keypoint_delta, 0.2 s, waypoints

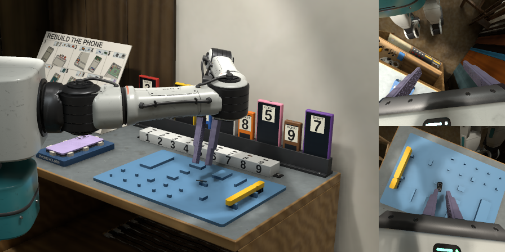R 41 577 1508, -15 93 -32, -90 0 43, 24. L -620 459 1490, 0 100 0, -100 0 -3, 128. Camera 639, 0 31 95, 100 -1 0

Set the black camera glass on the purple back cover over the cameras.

R507507497502499497501499497 L500500500
